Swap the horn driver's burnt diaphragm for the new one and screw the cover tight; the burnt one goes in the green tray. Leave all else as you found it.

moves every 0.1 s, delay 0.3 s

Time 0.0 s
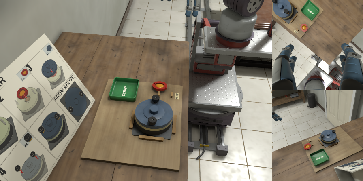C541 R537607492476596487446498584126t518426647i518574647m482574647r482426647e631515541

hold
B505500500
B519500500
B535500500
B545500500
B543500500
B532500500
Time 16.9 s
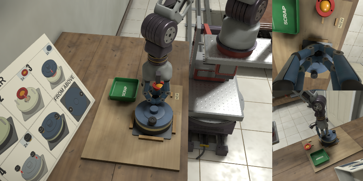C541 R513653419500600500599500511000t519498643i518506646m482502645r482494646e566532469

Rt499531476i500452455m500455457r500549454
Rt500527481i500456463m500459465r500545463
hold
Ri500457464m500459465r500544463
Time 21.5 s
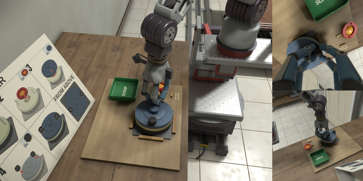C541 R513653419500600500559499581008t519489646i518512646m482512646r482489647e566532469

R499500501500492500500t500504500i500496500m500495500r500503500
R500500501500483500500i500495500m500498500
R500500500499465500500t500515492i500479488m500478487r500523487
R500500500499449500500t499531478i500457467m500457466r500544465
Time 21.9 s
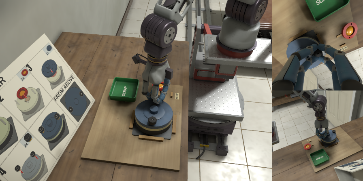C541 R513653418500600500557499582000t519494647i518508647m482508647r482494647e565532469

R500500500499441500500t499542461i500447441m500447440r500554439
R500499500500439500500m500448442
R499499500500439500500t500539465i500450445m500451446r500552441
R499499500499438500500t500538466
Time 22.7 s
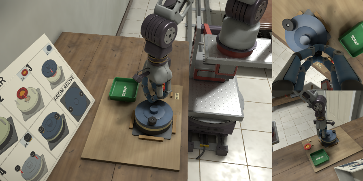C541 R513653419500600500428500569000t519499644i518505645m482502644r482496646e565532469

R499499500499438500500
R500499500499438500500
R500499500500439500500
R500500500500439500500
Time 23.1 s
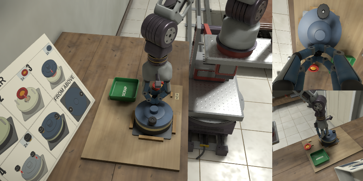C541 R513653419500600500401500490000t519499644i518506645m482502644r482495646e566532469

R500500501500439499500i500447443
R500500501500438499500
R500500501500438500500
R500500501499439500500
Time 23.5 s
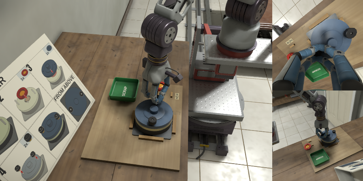C541 R513653418500600500444500417000t519500644i518507646m482502643r482494647e566532469

R500500501499439500500
R500500501500439500500
R499500501500438500500
R499500500500438500500
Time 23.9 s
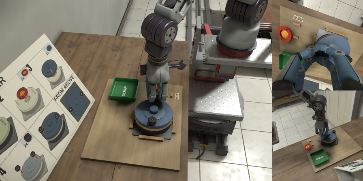C541 R513653418500600500527500404000t519500644i518508646m482502643r482494647e566532469

R499500500500439500500
R500500500500439500500
R499500501500438500500
R499500501499441500500
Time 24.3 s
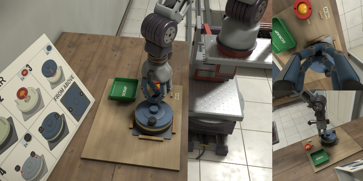C541 R513653419500600500591500458000t519500644i518508646m482502643r482494647e566532469

R499500500499454500500
R500500500500470500500
R500500500500485500500
hold
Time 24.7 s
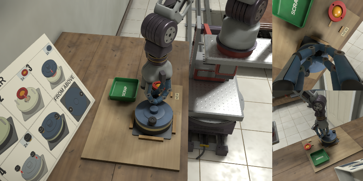C541 R513653419500600500592500540000t519500644i518508646m482502643r482494647e566532469

Rt499536469i500447447m500453451r500554443
Rt499532475i500451456m500456460r500550453
Rt499529478i500453461m500459465r500548458
Rt499520486i500463474m500469477r500538472
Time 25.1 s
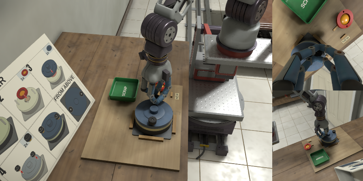C541 R513653418500600500583500556000t519500644i518508646m482502643r482494647e566532469

R499500501500501500500t500502497i500485492m500492495r500514491
R499500501500508500500t500488502i500504500m500510502r500494499
R500500500500518500500t500488503i500507501m500512503r500492500
R500500500501535500500t500491502i500508501r500493500
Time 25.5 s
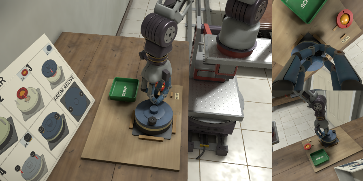C541 R513653419500600500583500556000t519499644i518508646m482502644r482494647e566532469

R500500501501551500500i500506501m500510503
R500500500500559500500m500505501
R500500500500561500500m500501500
R500500500501561500500
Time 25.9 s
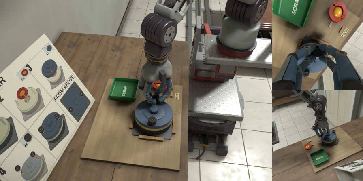C541 R513653419500600500597500524011t519486647i518513646m482512646r482486647e566532469

R500500500501562500500
R500500500500562500500
R500500500500561500500
R500500500500561500500
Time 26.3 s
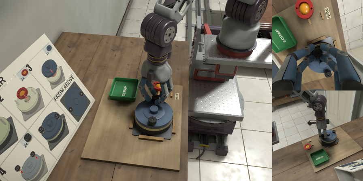C541 R513653419500600500581500442013t519486646i518515647m482515647r482485646e566532469

R500500500501561500500
R500500500501561500500
R500500500500561500500
R500500500500562500500
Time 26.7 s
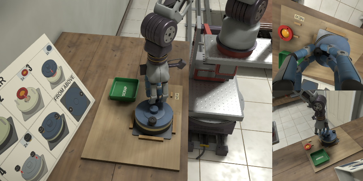C541 R513653419500600500508500400013t519486646i518515647m482515647r482485646e566532469

R500500500500562500500
R500501500501561500500
R500500500501561500500
R500500500501561500500
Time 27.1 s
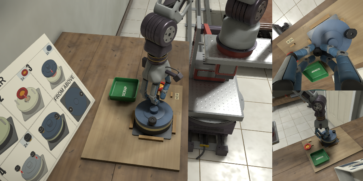C541 R513653419500600500429500430013t519486646i518515647m482515647r482485646e566532470

R500500500500562501500
R500500500500562501500
R500500500500561500500
R500500500500561500500
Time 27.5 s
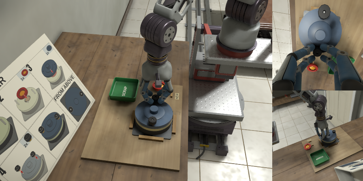C541 R513653419500600500400500509013t519486646i518515647m482515647r482485646e565532469

R500500500501561500500
R500500500501561500500
R500500500500562500500
R500500500500562500500
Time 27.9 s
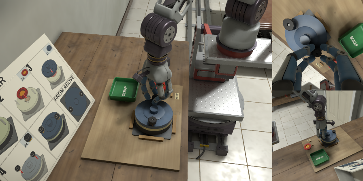C541 R513653419500600500442500582013t519486646i518515647m482515647r482485646e566532469

R500500500501559500500
R500500500501545500500
R500500500500530500500
R500500500500515500500
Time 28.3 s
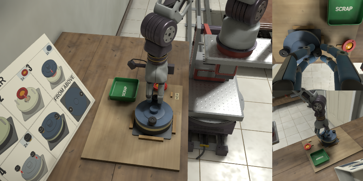C541 R513653419500600500525500597013t519486646i518515647m482515647r482485646e566532470

hold
hold
hold
Rt500503500i500496500m500496500r500503500
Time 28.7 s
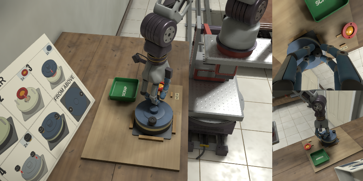C541 R513653419500600500559500580013t519486646i518515647m482515647r482485646e565532469

Rt500505500i500495500m500495500r500505500
Ri500495500m500495500
R501500500t500505500i500495500m500495500r500505500
Rt500505500i500495500m500495500r500505500
R500500500500498500500t500505500i500495500m500495500r500505500
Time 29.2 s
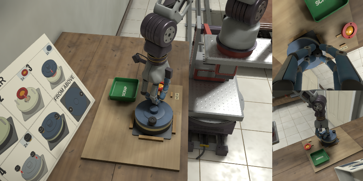C541 R513653419500600500559500581006t519489646i518512647m482511647r482488647e566532469

R500500500500492500500t499500500i500498500m500498500r500501500
R500500500500483500500t500512494i500481491m500481491r500518491
R500500500500465500500t500520489i500471483m500472483r500528483
R500500500499449500500t500530481i500460469m500460469r500540470
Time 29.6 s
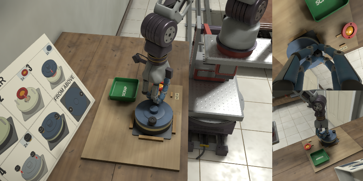C541 R513653419500600500557500582000t519494647i518508647m482507647r482492647e566532469

R500500500499441500500t500532477i500456462m500457463r500544463
R500499500499439500500t500535472i500452455m500454456r500548456
R500499500500439500500t500537468i500449448m500451449r500550449
R500499500500439500500t500539464i500447440m500449442r500552442
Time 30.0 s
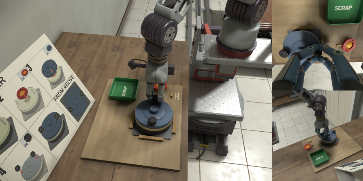C541 R513653419500600500506500600000t519496646i518506646m482504646r482494646e566532469

R500500500500438500500
R500499500499438500500
R500499500499439500500t499538466m500450443r500552443
R499499500500439500500
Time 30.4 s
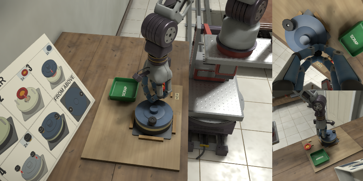C541 R513653419500600500428500570000t519498644i518506646m482503645r482494645e566532469

R500500500500438500500
R500500500500438499500
R500499500500439499500
R500499500500439500500
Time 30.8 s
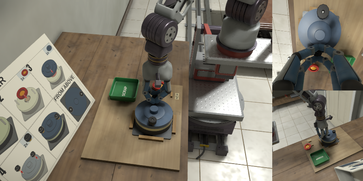C541 R513653419500600500400500490000t519498644i518506646m482503645r482494645e566532469

R500499500499439500500
R500500500499438500500
R500500500500438500500
R500499500500439500500
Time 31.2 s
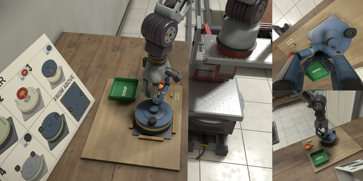C541 R513653419500600500443500418000t519499644i518506646m482503645r482494645e566532469

R500499500500439499500
R500499500500439499500
R500500500500438500500
R500499500499438500500
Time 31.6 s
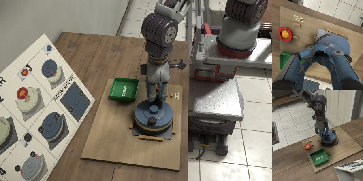C541 R513653419500600500526500403000t519499644i518506646m482503645r482494645e566532469

R500499500499439500500
R500500501500439500500
R500499500500438500500
R500499500500441500500
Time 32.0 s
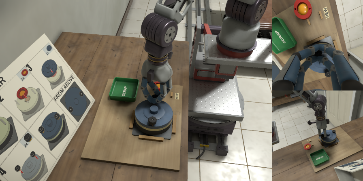C541 R513652419500600500591500458000t519499644i518506646m482503645r482494645e566532469

R500500500499454500500
R500500500500470500500
R499499500500485500500t500536469i500447444m500451447r500551447
Rt500532475i500451454m500454456r500548456
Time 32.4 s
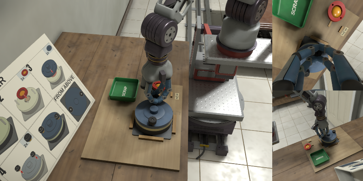C541 R513652419500600500592500539000t519499644i518506646m482503645r482494645e566532469

Rt500528480i500455463m500459465r500543465
R500500500t499532475i500451455m500455457r500547457
Rt499530478i500454460m500457462r500545462
Rt499520486i500464473m500468475r500534475
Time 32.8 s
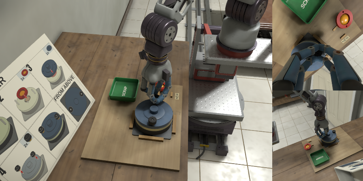C541 R513652419500600500583500556000t519498644i518506647m482503645r482494646e566532469

R500500500500502500500t500499498i500491493m500494494r500508494
R500500500500508500500t500483502i500512500m500515501r500487501
R500500500500517500500t500483502i500515500m500517501r500485501
R500499500500535500500m500515502r500486502
R500500500500551500500t500494501i500509501
R500500500501559500500i500503501
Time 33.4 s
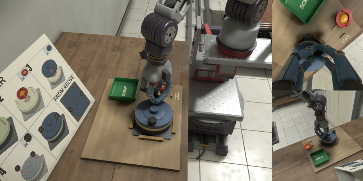C541 R513653419500600500585500552000t519493644i518507645m482506644r482493645e566532469

R500500500501560500500
R500500500500560500500
R500500500500561500500
R500500500500561500500
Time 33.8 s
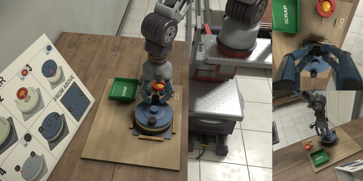C541 R513652419500600500600500492026t518479646i518521646m482520646r482479647e566532469

R500500500501561500500
R500500501501561500500
R500500500500561500500
R500500500500560500500
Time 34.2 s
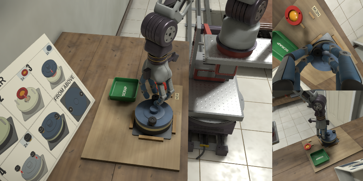C541 R513652419500600500559500419026t518479647i518521647m482521646r482479647e566532469

R500500500500560500500
R500500500501561500500
R500500500501561500500
R500500500500561500500
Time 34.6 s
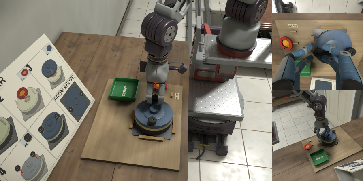C541 R513652419500600500477500403026t518479647i518521647m482521646r482479647e566532470

R500500500500561500500
R500500500500561500500
R500501500501560500500
R500500500501560501500
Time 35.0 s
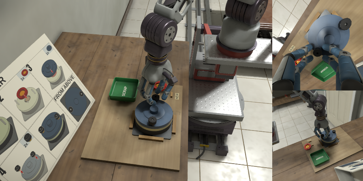C541 R513652419500600500411500454026t518479647i518521647m482521646r482479647e566532469

R500500500501561501500
R500500500500561500500
R501500500500561500500
R504500500500561500500
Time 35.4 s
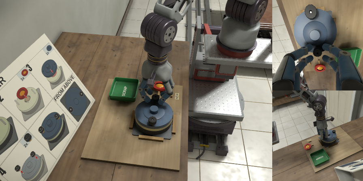C541 R513652419500600500407500537026t518479647i518521647m482521646r482479647e566532469

R507500500501561500500
R508501497501561500500
R508501494501558500500
R506501494500545500500
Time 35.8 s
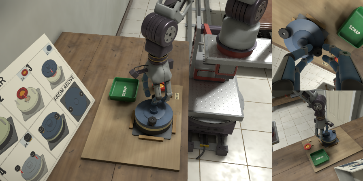C541 R514652419500600500468500595026t518479647i518521647m482521646r482479647e566532470

R503501495500529500500
R501500497500515500500
R500500499
hold
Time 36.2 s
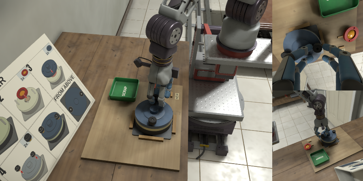C541 R517653417500600500544500590026t518479647i518521647m482521646r482479647e567532469

hold
Rt500503500i500496500m500497500r500503500
Rt500505500i500494500m500496500r500505500
R499500500t500505500m500496500
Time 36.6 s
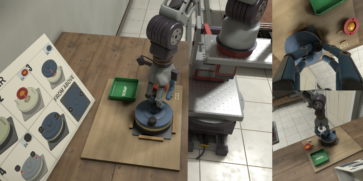C541 R517653416500600500555500583026t518479647i518521647m482521646r482479647e567532468

Rt500501500i500497499m500499500r500501500
R499501501500499500500t500507497i500488495m500492497r500508496
R500501501500498500500t500513494i500480491m500484493r500516493
R500500501500492500500t500517493i500475489m500480491r500520491
R501500502500483500500
